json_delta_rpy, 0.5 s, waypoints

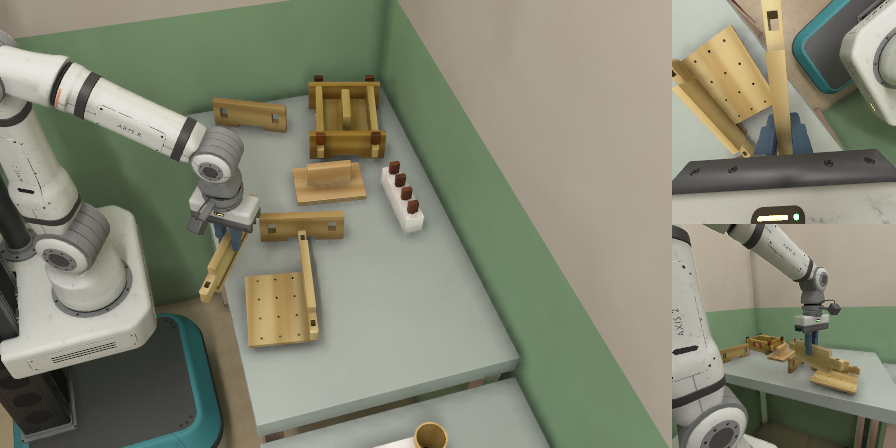R 341 -154 146, 0 1 -100, -82 58 1, 15. Base. Camera 250 -961 1152, 22 60 -77, 95 -31 3

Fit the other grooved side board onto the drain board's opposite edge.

{"arm": {"position": {"x": -6.1, "y": -24.9, "z": -38.8}, "rotation": {"roll": -0.1, "pitch": 0.0, "yaw": 21.3}, "grip": 0.00}}
